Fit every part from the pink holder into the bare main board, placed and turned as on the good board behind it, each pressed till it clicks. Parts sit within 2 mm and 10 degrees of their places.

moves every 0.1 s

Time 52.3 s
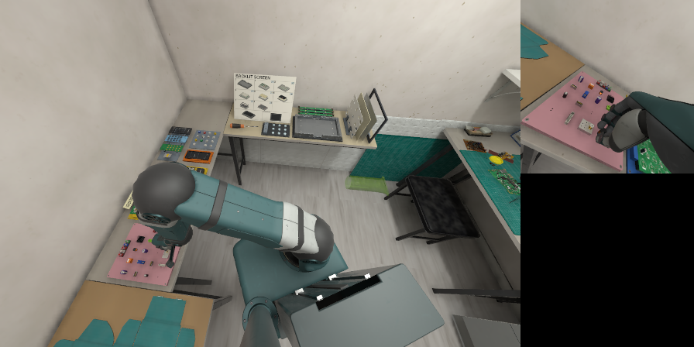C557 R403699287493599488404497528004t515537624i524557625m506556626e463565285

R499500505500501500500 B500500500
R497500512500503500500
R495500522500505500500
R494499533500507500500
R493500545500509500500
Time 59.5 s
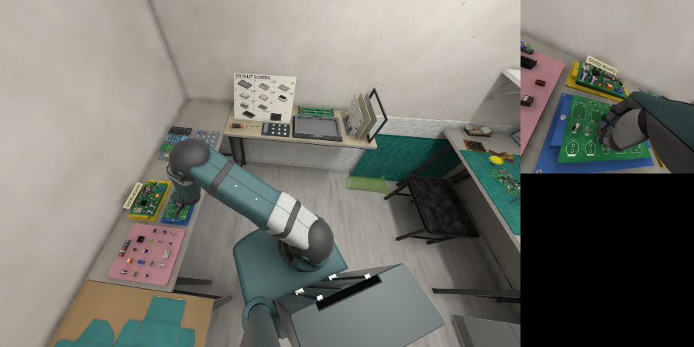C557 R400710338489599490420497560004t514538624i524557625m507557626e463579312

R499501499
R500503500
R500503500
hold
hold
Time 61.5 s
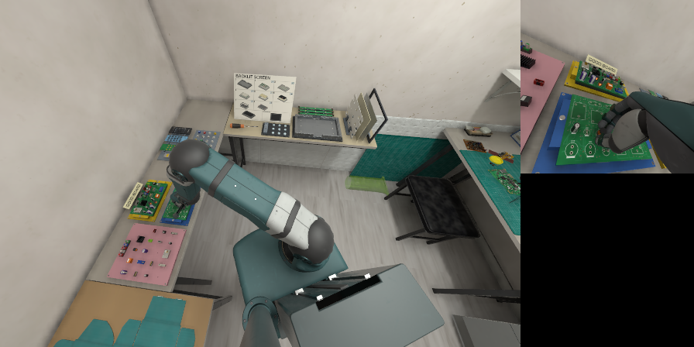C557 R400711339489599490420497560010t514534625i524560625m506559625e463580313

Ri500503500
Rt501498500
hold
R500497500
R500493500
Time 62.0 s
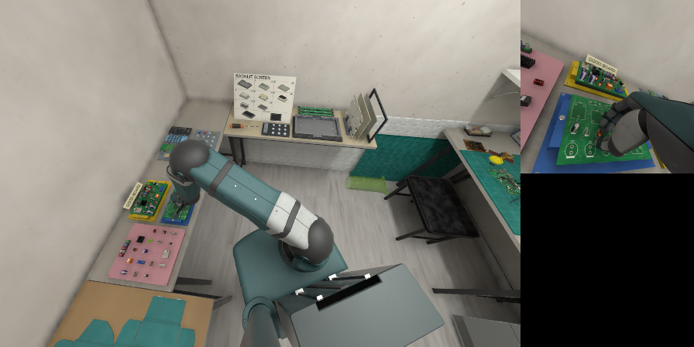C557 R400711339489599490420497560018t515530625i524563625m506563625e463580313

R500490499
R499491499
R499494500
hold
hold
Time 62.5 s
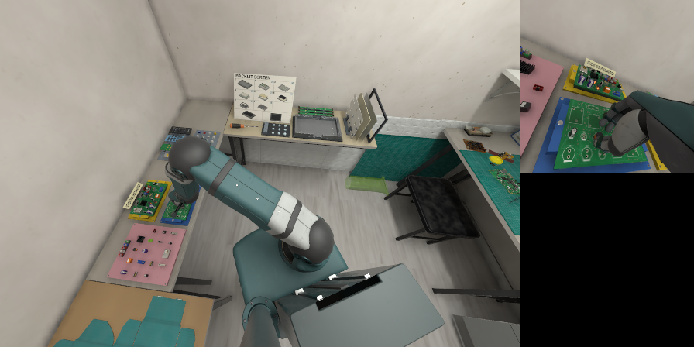C557 R399707338489599490420497560018t515530625i524563625m506564625e464577312

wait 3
R501500499
hold
R500500499
hold
hold
Rt500506500i500496500m500495500
hold
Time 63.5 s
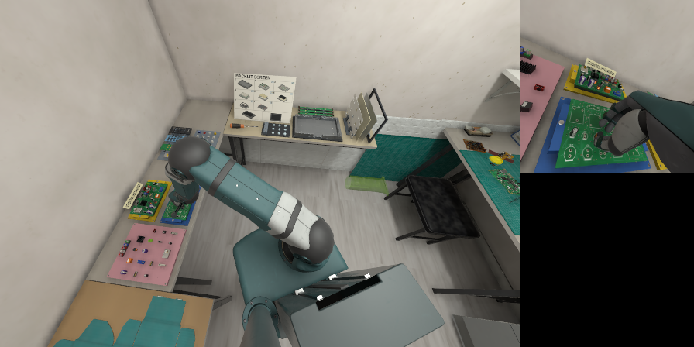C557 R399707338489599490420497560014t515533625i524561625m506562625e464577312

Rt500506500i500496500m500495500
Rt500506500i500496500m500495500
Rt500505500i500496500m500495500
Rt500506500i500496500m500495500
R500501500i500495500m500495500
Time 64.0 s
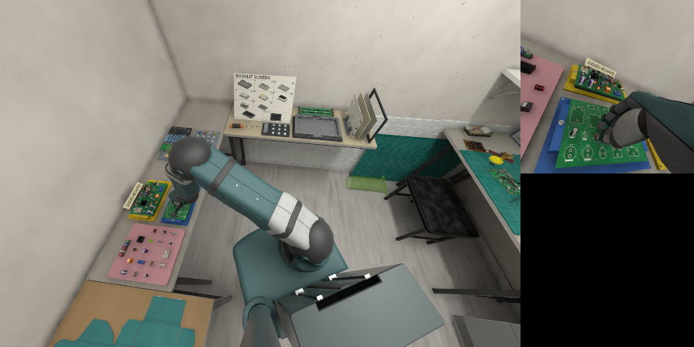C557 R399707338489599490420497560000t515540625i524556625m506555625e464577312

R500504500i500495500m500496500
R500507500m500499500
R501509500t500508497i499498499m500497499
R502509499t501518493i498494497m500494497
R501509498t503527488i497490495m499490495
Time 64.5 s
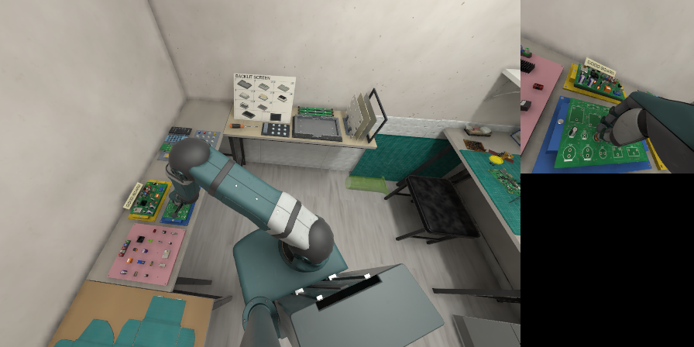C557 R399708339489599491420497560000t516543625i523551625m507550624e463578313

Rt503527487m499489495
R500509499
Rm499492496
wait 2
R499508500
hold
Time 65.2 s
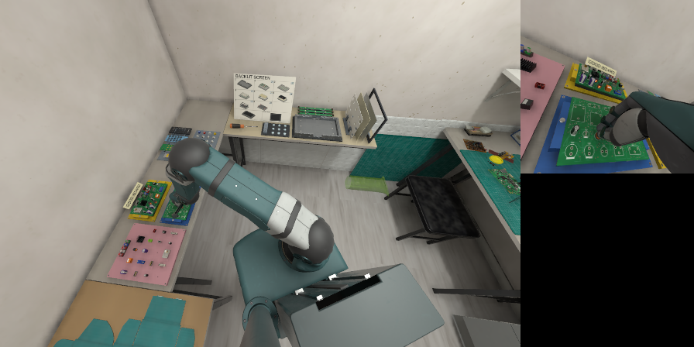C557 R399709338489599490420497560000t516545624i523552625m507548622e462578313

hold
R499502501t502521490i498492496m499495497
Rt500507496i499499498m500503500
Rt499491500i501508500m500512502
R499502500t499486501i501511501m500514503
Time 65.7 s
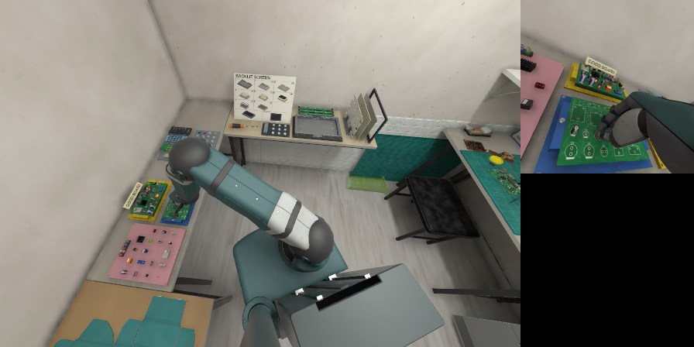C557 R400709338489599490420497560000t516544623i523554624m507550622e463578312

R499500500m500513503
R500497500t499487502m500512504
R500492500t499495500m500510503
R500487498500499500500t500498500m500502501
R499483492500498499500
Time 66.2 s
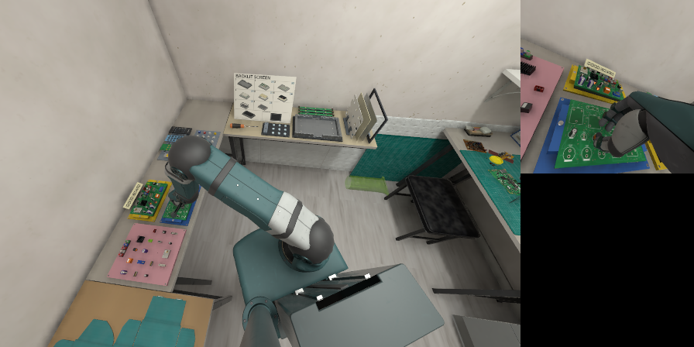C557 R400706338489599490420497560020t515530624i524563625m506566626e464575311

R497481485501496499500m500498499
R496486473501493500500
R497494460502490499500t500501500
R498498446502487499500
R499499437502484499500
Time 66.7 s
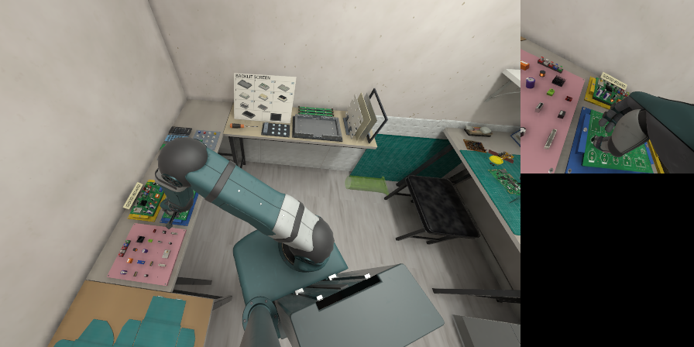C557 R398700321492599492412497547018t515530625i524563625m506564625e464569302

R502500432503483499500
R506500430503482499500
R510500431503482499500
R513500433503482499500
R516500434503482499500
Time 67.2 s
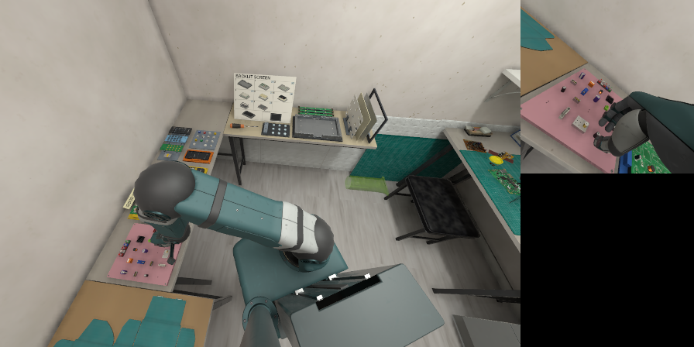C557 R402700290496600496402497520018t515531625i524563625m506564625e463565285

R520500435502482499500
R523500438502483500500
R526500440503482500500
R528500442503482500500
R531500445503482500500
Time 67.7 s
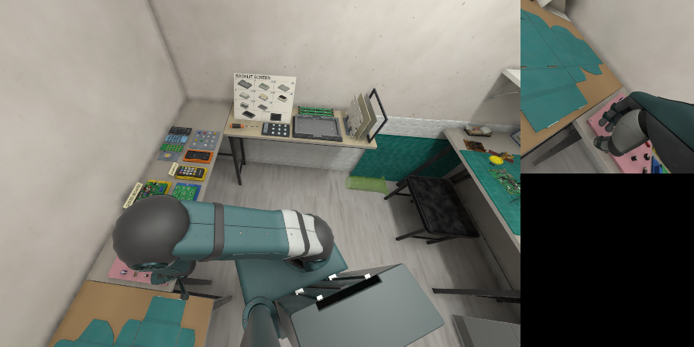C557 R415700256497600501401497483018t515531625i524563625m506564625e465562267

R533500449503483500500
R533499453502484500500
R530500461502486500500
R525500470501488501500
R518500479501492500500
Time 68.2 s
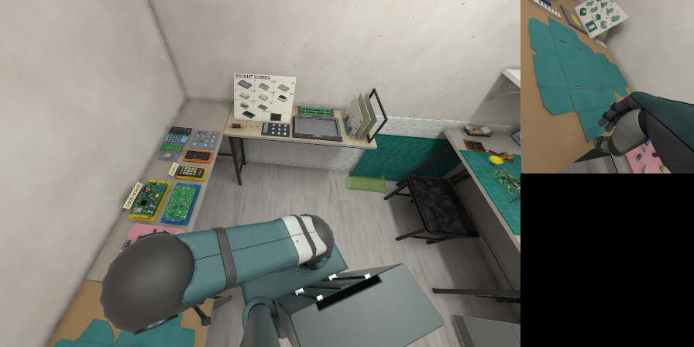C557 R430700235495600505410497457018t515531625i524563625m506564625e470560254

R511500487500495500500
R505500493500498500500
R502500497
hold
hold
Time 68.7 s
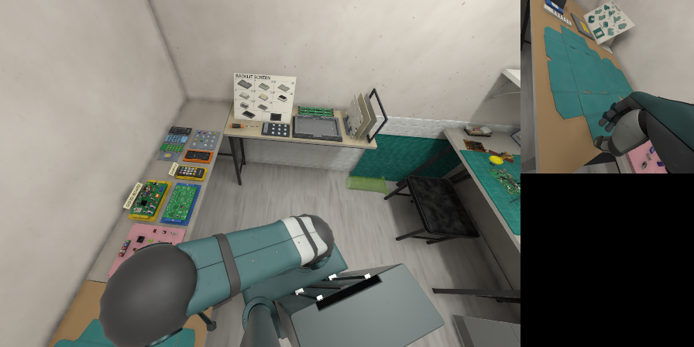C557 R433700232495600505412498453018t515531625i524563625m506564625e471560251

B504500500
B515500500
B530500500
B544500500
B554500500
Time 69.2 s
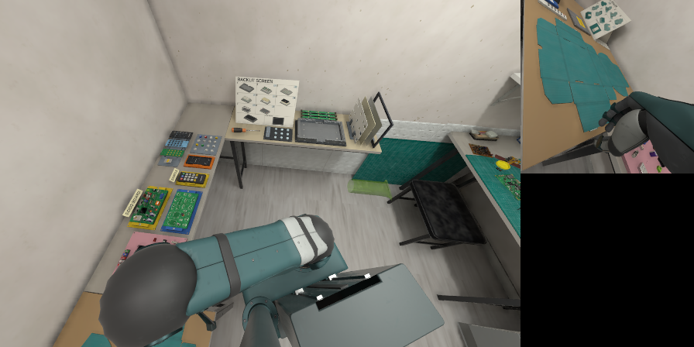C557 R433700232495600505412498453018t515531625i524563625m506564625e472560249

B557500500
B556500500
B549500500
B537500500
B521500500
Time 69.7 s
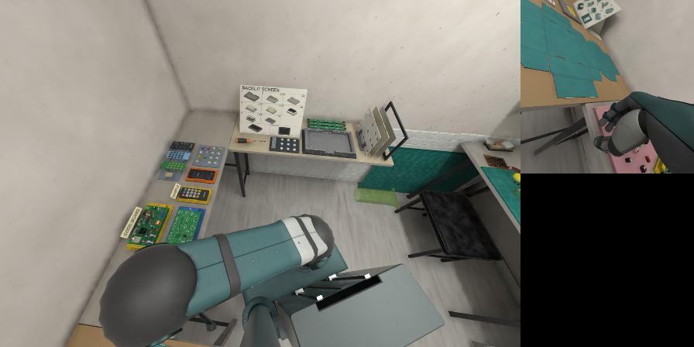C557 R433700231495600505412498453018t515531625i524563625m506564625e472560249

B509500502
B508500507
B515500515
B525500523
B535501531
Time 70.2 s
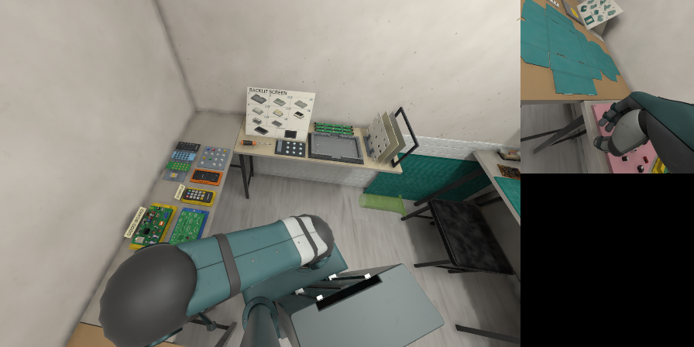C557 R433700232495600505412498453018t515531625i524563625m506564625e472560250

B543501539
R500500500 B550502545
R500500500 B556503550
B562503555
B566503557
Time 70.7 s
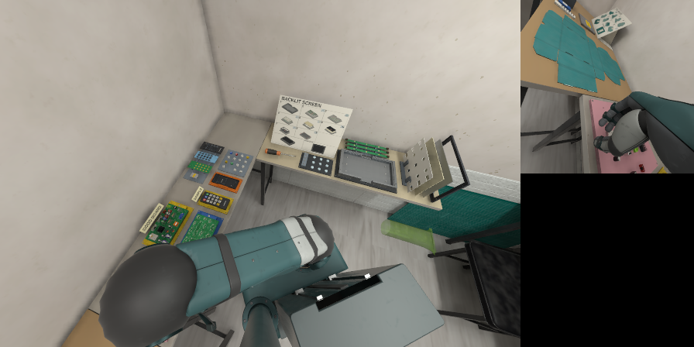C557 R433700232495600505412498453018t515531625i524563625m506564625e471560251

R500500500 B569504561
B571504563
B571504562
B570504561
B569504561
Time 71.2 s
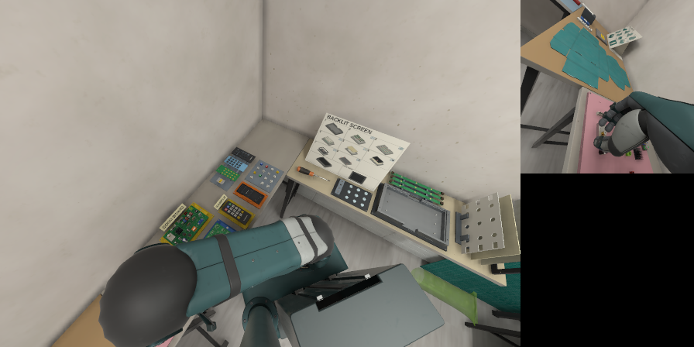C557 R433700232495600505412498453018t515531625i524563625m506564625e472560249

B565504557
B560503553
B555503547
B549502542
B541502535
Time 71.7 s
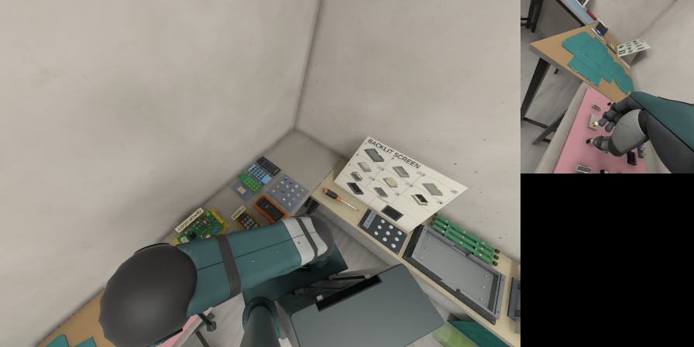C557 R433700231495600505412498453018t515531625i524563625m506564625e471560251

B532501528
B524501520
B515501512
R500500501
hold
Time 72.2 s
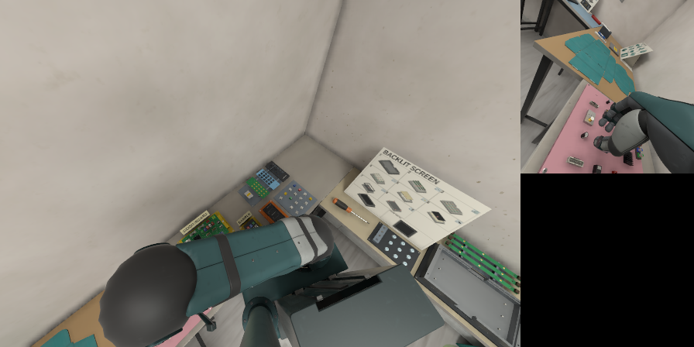C557 R433700232495600505412498453018t515531625i524563625m506564625e471560251

hold
hold
hold
R500504497500499500500m500499500 B500500500
R501510493
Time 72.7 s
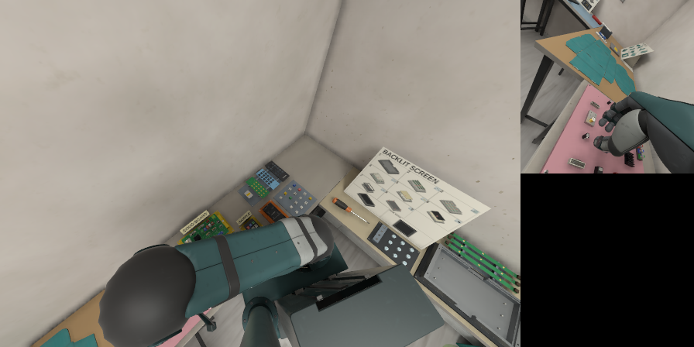C557 R433701231495600505412498452018t515531625i524563625m506563625e471561251

R501515495500499500500
R500518498
R500516499
R501512499
R501506500
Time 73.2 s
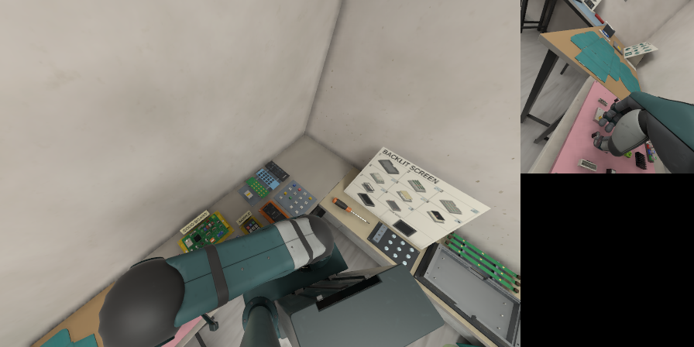C557 R433708230495600505412498452017t515531625i524563625m506563625e467568248

R500502500
hold
hold
R500504500
R500508500500499501500
R500509500
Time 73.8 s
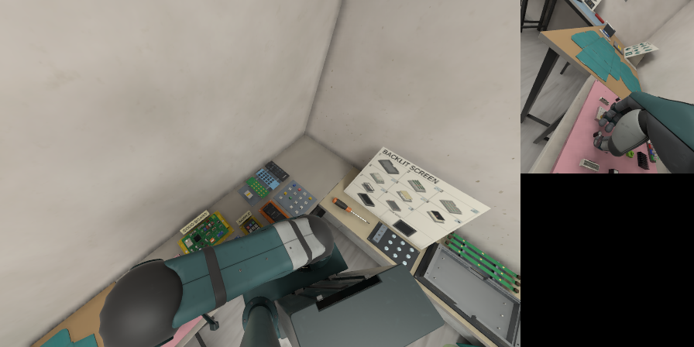C557 R433710230494600505413497451017t515531625i524563625m506563625e465570247

R501508500500500500500
R500506500
hold
R500501500
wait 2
Rt500505500i500495500m500496500
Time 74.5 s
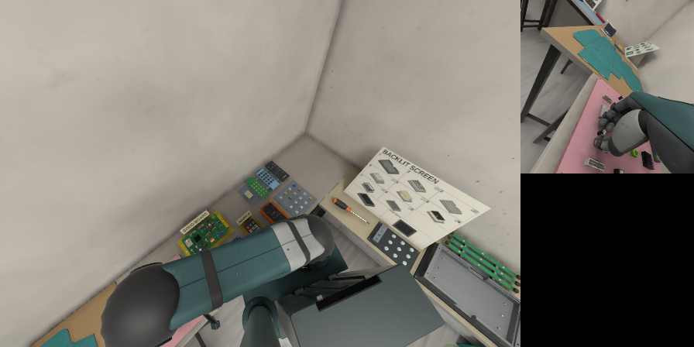C557 R433713230494600505413497451017t515531625i524563625m506563625e464573247

hold
Rt500505500i500494500m500495500
Rt500505500i499494500m500495500
Rt500505500i499494500m500495500
Rt500505500i500494500m500495500
